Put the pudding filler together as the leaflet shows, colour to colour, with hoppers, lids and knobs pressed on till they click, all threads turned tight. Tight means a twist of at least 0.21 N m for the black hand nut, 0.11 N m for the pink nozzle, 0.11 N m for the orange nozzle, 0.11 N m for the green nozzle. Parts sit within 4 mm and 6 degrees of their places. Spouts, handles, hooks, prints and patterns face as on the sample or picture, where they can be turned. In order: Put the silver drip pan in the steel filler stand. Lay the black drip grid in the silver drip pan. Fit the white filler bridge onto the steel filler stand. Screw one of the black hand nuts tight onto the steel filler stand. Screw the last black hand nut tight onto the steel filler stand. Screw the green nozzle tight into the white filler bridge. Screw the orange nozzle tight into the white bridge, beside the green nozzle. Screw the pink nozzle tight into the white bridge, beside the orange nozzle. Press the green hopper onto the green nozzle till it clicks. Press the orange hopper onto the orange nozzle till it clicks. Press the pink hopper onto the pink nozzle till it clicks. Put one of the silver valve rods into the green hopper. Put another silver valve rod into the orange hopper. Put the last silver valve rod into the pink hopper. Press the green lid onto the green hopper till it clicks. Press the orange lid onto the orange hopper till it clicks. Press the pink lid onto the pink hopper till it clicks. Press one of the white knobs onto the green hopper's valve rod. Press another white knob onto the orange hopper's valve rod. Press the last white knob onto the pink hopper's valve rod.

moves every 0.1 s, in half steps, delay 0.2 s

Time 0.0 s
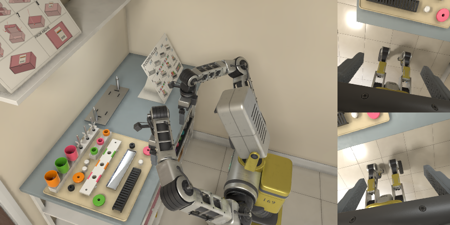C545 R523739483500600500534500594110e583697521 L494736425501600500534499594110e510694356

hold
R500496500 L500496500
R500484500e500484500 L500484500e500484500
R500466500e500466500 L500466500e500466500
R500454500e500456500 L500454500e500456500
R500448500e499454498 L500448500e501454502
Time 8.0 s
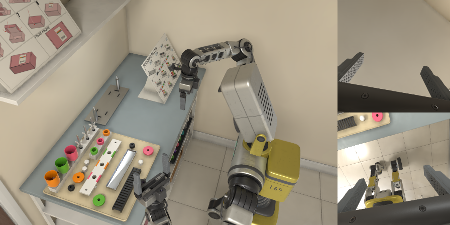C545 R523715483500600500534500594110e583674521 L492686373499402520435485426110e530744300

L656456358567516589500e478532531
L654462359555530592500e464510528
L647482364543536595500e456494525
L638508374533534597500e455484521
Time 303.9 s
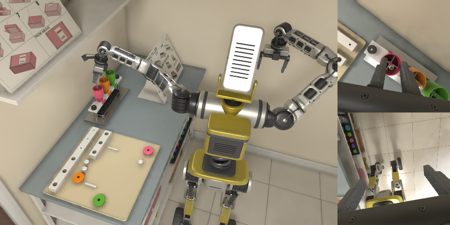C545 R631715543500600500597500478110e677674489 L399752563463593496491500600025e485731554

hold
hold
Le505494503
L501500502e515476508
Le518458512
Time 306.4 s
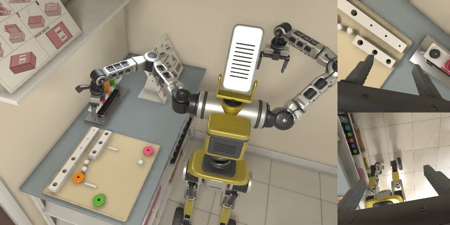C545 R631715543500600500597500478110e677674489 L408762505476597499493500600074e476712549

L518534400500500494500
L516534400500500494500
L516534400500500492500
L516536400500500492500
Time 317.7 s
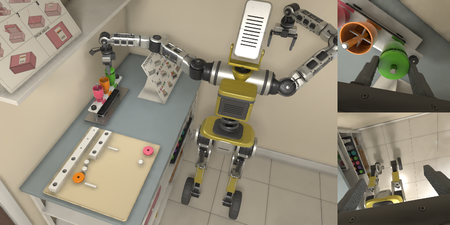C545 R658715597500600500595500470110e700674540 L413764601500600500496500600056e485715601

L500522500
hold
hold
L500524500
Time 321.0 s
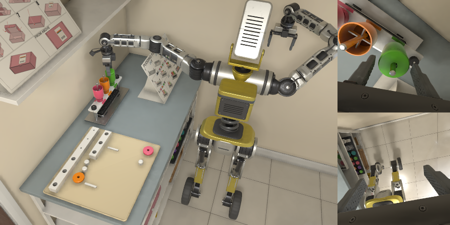C545 R658715597500600500595500470110e699674540 L413764601500600500496500600068e485716601

hold
hold
L500500500500500500460
L500500500500500500460
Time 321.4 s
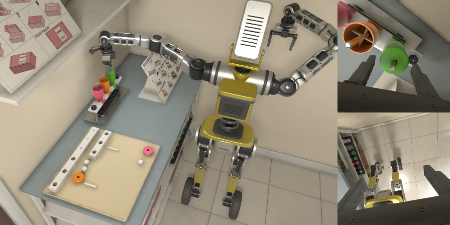C545 R658715597500600500595500470110e699674540 L413762600500600500496500600068e485715601

L500500500500500500470
hold
L500502500
hold
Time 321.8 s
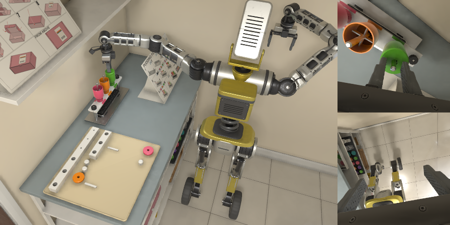C545 R658715597500600500595500470110e700674540 L413762600500600500496500600024e485715601

L500506500
L500516500
L500522500
L500522500e501498502
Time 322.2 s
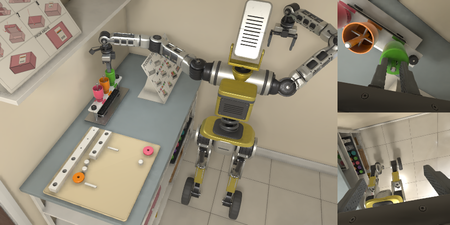C545 R658715597500600500595500470110e700674540 L413763600500600500496500600023e485715601

L498528501e503502501
L498536501
L498540501
hold
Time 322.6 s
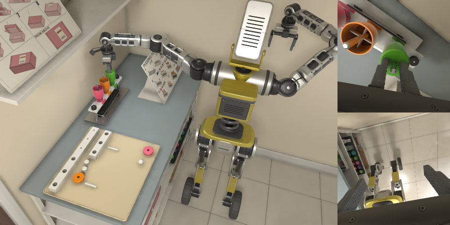C545 R659715597500600500595500470110e700674540 L413764600498600500496500600023e485715601

L498542501
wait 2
L498522501
L498500501
L498468501
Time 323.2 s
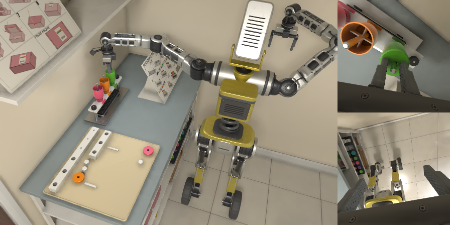C545 R659716597499600500595501470110e700674540 L413764600498600500496500600023e485715601

L500438500
L502438499
L500456500
L498478501
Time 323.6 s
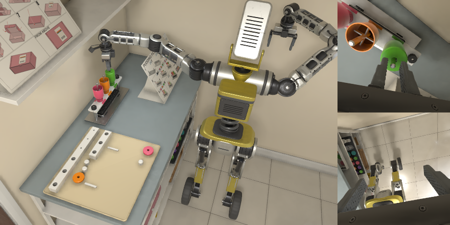C545 R658715597500600500595500470110e699674540 L413757600500600500496500600023e485713600

hold
hold
hold
B497500502
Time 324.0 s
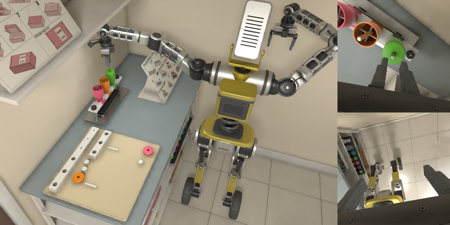C545 R658715597500600500595500470110e699674540 L413751601500600500496500600023e484710598

B489500510
B477500521
L497502492 B465499531
R496498495 B454498540
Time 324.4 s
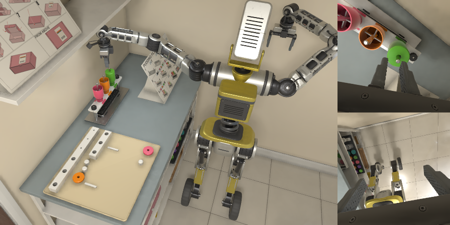C545 R655716595500600500596500473110e697674539 L409751591499600500493500600023e480710591

B446498548
R499500498 L499500496 B441497553
B437497556
R500500500 B436496557
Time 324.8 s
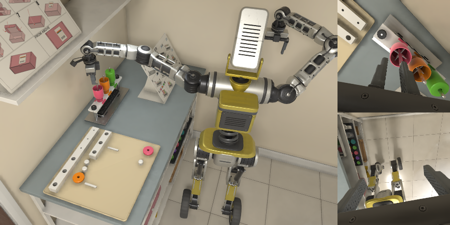C545 R641715583500600500599500485110e691674534 L398751550499600500481500598023e470710564

B437497557
B440497554
B446497548
B454498541
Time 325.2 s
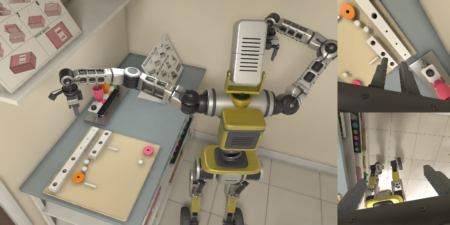C545 R623715564500600500600500502110e682674524 L390751488500600500464500593023e459710515

L502498504 B464499533
B475499523
L499500506 B487500512
R504502504 L501498508
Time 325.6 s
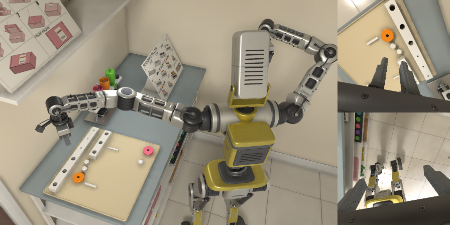C545 R614715549500600500599500514110e676674516 L391751447499600501453499589023e456710478

L499500506
hold
R500500498
hold
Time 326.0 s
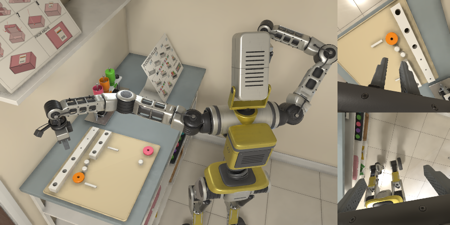C545 R613715548500600500599500515110e675674514 L391751444499600500453500588023e456710473

hold
hold
L502520500500502500540
L502542498500502500540
L502564498500504500533
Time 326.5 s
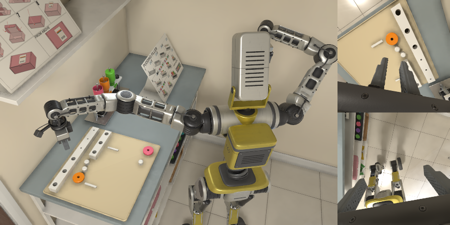C545 R613715548500600500599500515110e675674514 L391751443499600500452500588023e456710473

L502582498500506500500
L504590498500506500500
L504592496500506500500
L504594496500506500500
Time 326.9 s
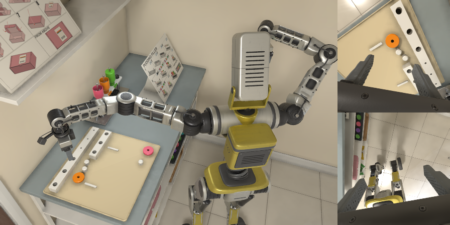C545 R613715548500600500599500515110e675674514 L392764443499600500455500589074e456716476

L502594496500506500500e498524496
L502590498500506500500e499522492
L502582500
L502562498498502500500
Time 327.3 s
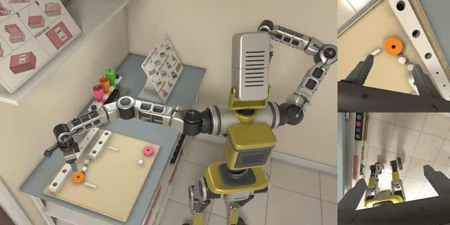C545 R613715548500600500599500515110e675674514 L393785442500600500459500591074e456723476

L500540500
L500518500500500500500
hold
L500500500
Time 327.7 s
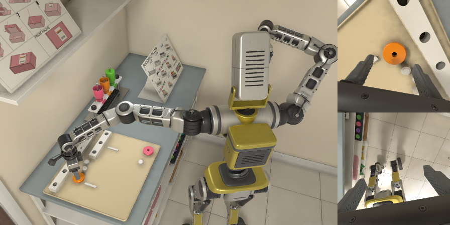C545 R613715548500600500599500515110e675674514 L393800442500600500461500592074e456728474

hold
L500502500
L500516500
L500532502
L498544502
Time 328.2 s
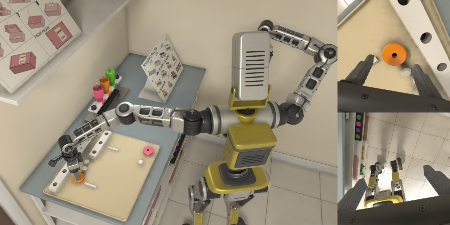C545 R613715548500600500599500515110e675674514 L393800442500600500461500592074e456728474

L498550500
L498540500
L500524500
L500512500
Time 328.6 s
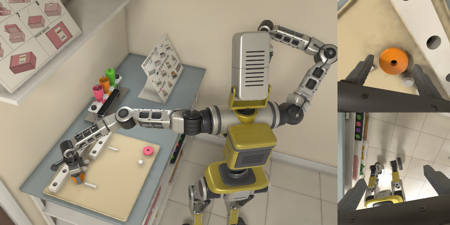C545 R613715548500600500599500515110e675674514 L393810442500600500461500592074e455733471

hold
L500500500
hold
hold
hold
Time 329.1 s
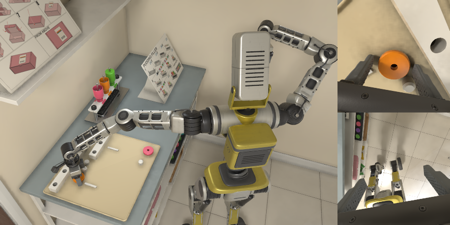C545 R613715548500600500599500515110e675674514 L393812442500600500461500592074e455735470

hold
L500500502
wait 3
L500500500500500500460
L500500500500500500460
L500500500500500500460
